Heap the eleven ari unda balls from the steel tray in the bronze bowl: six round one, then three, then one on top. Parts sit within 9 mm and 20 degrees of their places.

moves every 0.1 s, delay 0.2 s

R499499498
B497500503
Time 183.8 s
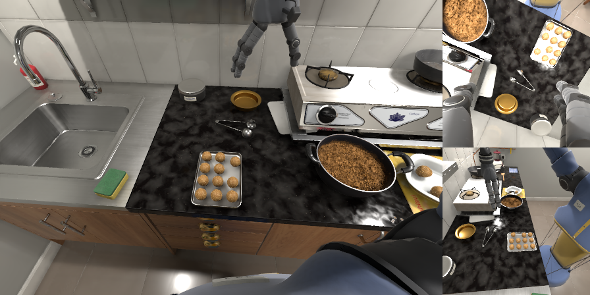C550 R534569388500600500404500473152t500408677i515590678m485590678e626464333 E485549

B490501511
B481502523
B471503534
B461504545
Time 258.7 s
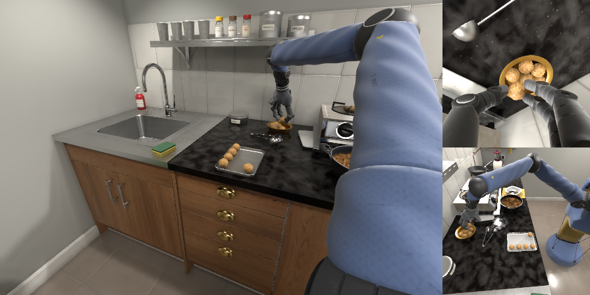C526 R585585512524593529456484588027t500474676i515523678m485523678e594493380 E457526

R514501520501516500500e452521527
R510504514501514499500
R505504508501509499500
R503501502501504499500
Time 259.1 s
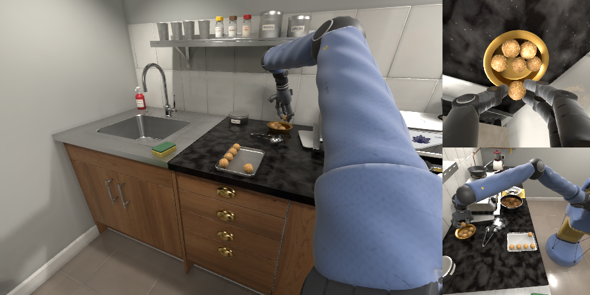C526 R592586522530593522479484597027t500474676i515523678m485523678e573495389 E457526

hold
R500497498501500500500
hold
R499503499
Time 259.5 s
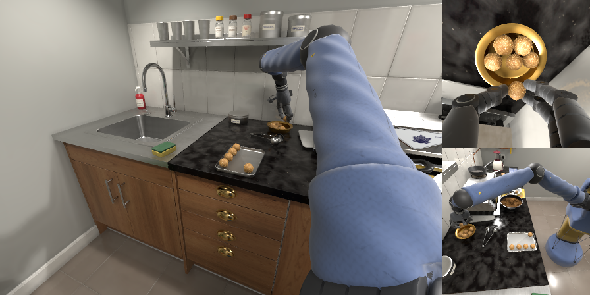C526 R594587523532593521485484597027t500474676i515523678m485523678e568499393 E457526

R498510499
R498516500
R498516499
R499513498
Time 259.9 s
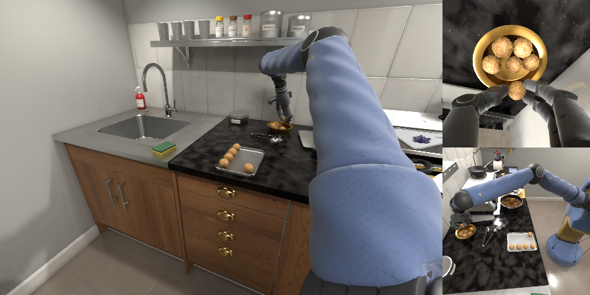C526 R593590524532593521485483597027t500474676i515523678m485523678e568500393 E457526

R500507498
R500502498
hold
hold
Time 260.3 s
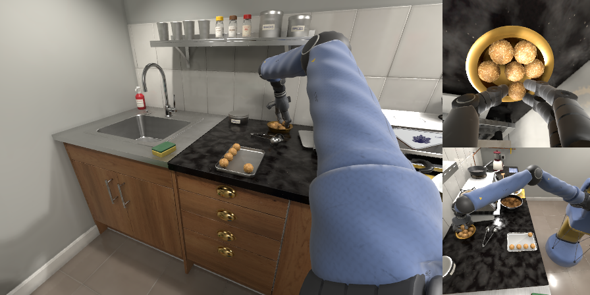C526 R593596524532593521485483597027t500474676i515523678m485523678e569503394 E457526

R500498498
hold
hold
hold
R499497497
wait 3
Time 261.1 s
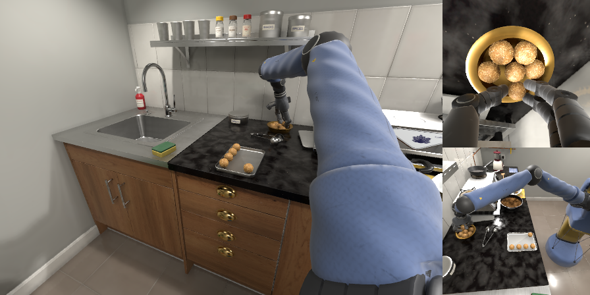C526 R593596524532593521485483597027t500474676i515523678m485523678e570503394 E457526

R500499498t500506498i500497499m500495498
R500499498t500502500i500499500m500498500
Rt500499500i500501500m500501500
Rt500498500i500502500m500502500
Rt500497500i500503500m500503500
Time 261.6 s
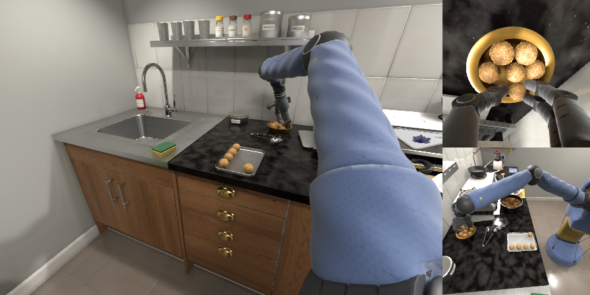C526 R593596524532593521485483597027t500474676i515524678m485524678e570503394 E457526

R500496498501500500500t500496500i500504500m500504500
R502493497505500500500t500494500i500507500m500508500
R502490495509499501500m500506500e536495487
R502489494511498501500e547498483
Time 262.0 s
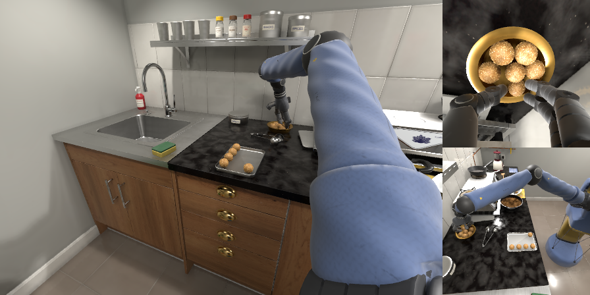C526 R593596524532592521485483597034t500470677i515527678m485527678e570502393 E457526

R500491496508498501500e532503490
hold
hold
hold
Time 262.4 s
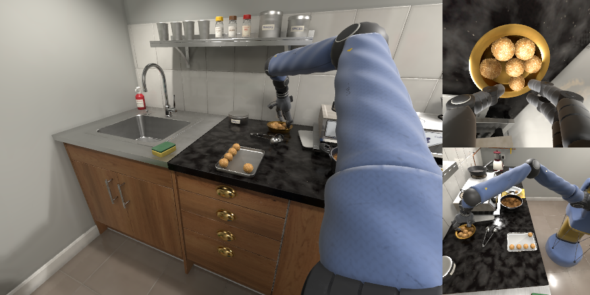C526 R593592523530589533483470594044t500466677i515533678m485533679e586499387 E457526

hold
hold
hold
R500497498
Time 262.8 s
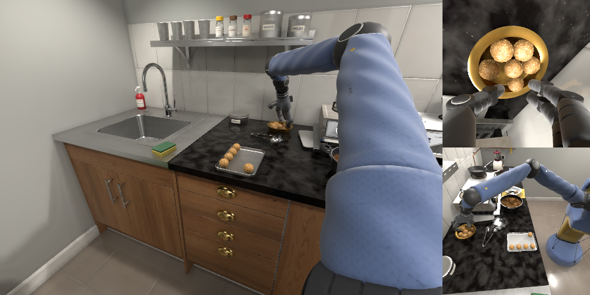C526 R593593523530589534483470594045t500466677i515533678m485533679e587499386 E457526

hold
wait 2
R505498506
R509498513
R505499513
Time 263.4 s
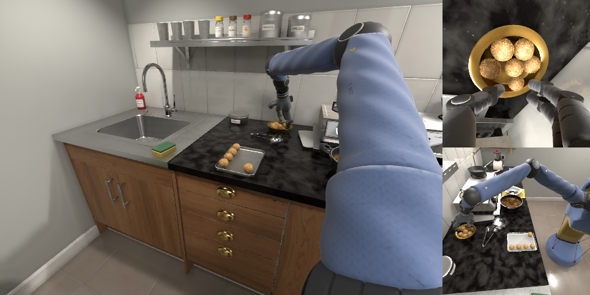C526 R593592523530589534483470594045t500466677i515533678m485533679e587499386 E457526

R499498508
R496497505
R496498504
R497499502
